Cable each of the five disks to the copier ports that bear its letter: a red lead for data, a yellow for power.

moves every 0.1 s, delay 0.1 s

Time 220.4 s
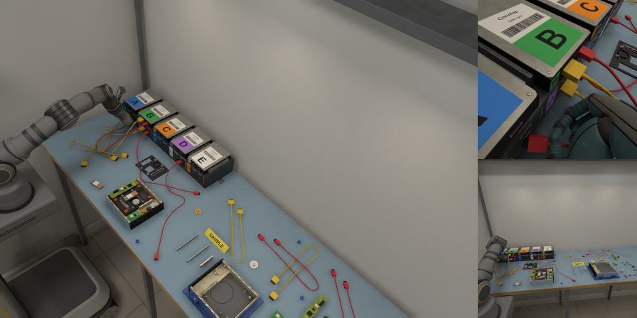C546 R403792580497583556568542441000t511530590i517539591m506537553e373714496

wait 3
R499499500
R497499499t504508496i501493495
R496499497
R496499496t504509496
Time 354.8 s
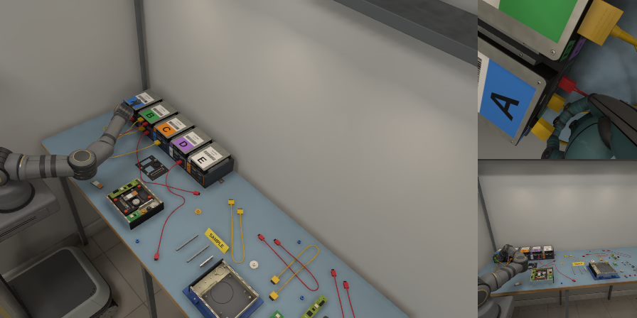C546 R392779590457505590505600497000t516534590i517544592m505538553e391748471

Rt501510494i501490494
Rt501507496i501493496
hold
Rt501508495i501492495
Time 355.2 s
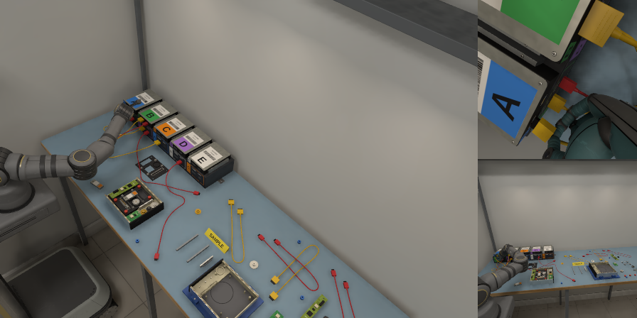C546 R392778590457505590505600497000t516534590i517545592m505538553e391748471

Rt500507496i500493496m500500499
R499499500t500504498i500496498
Rt500503498i500496498m500500501
R499499500t499504498
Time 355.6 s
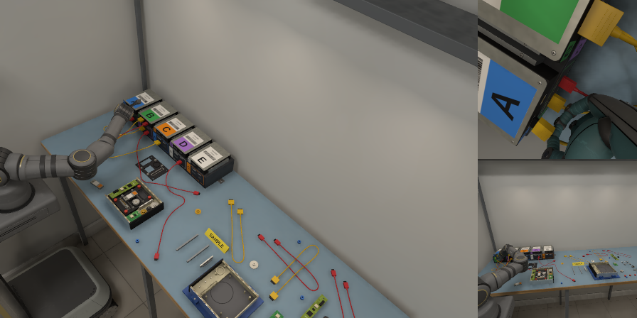C546 R392779590456505590505600497000t516534591i518545592m505538552e391748471

hold
Rt500504498m500499501
hold
hold
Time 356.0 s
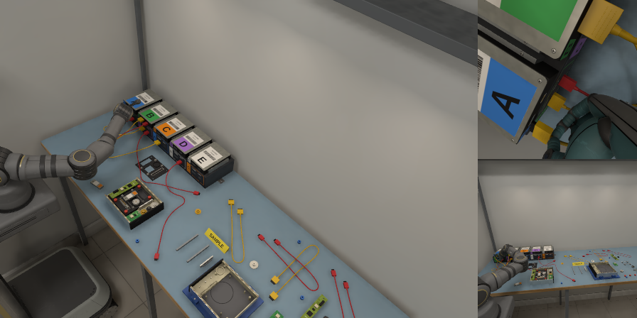C546 R392778590457505590506600497000t515533591i516545592m505537554e391747471

R500500500501501501500m500500501
R500500500502503502500
R500500499504506504500
R500500499505508506500
R500500498507509507500
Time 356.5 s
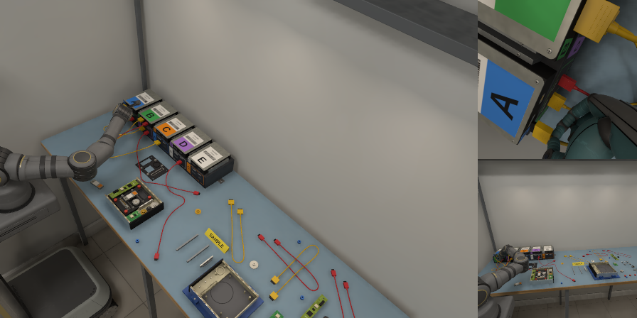C546 R392778590459502591503600499000t515533591i516545592m505537555e391748471

R501500498507510508500
R500500499507509507500
R500500499505507505500
hold
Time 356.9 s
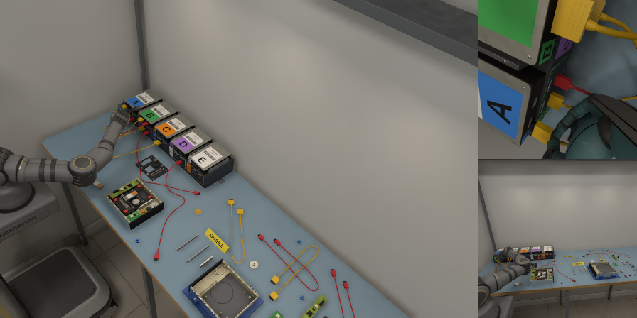C546 R392778590469493595496600506000t515533591i516545592m505537555e391751467

R500500499502502502500
hold
R500500500
hold
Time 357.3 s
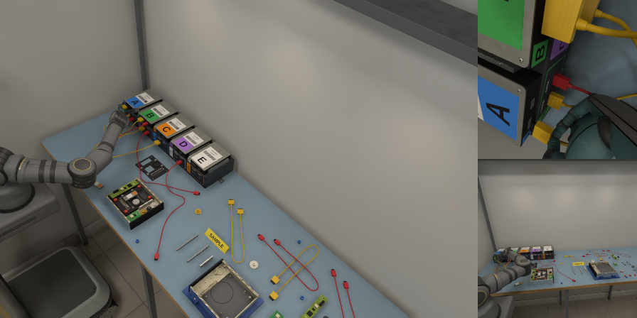C546 R392778590471490595494599508000t515533591i516545592m505537555e391752465

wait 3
R501500500
hold
R503500501
R503499502
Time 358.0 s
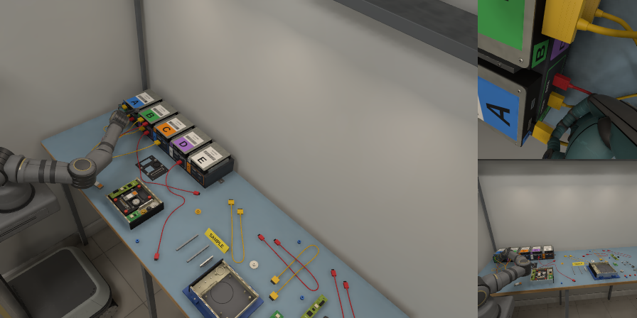C546 R392778590471490595494599508000t515533591i516545592m505537555e391752465

R503499502
R503499502
Rt500505497i501495497
Ri501494497m500500499
Rt501507496
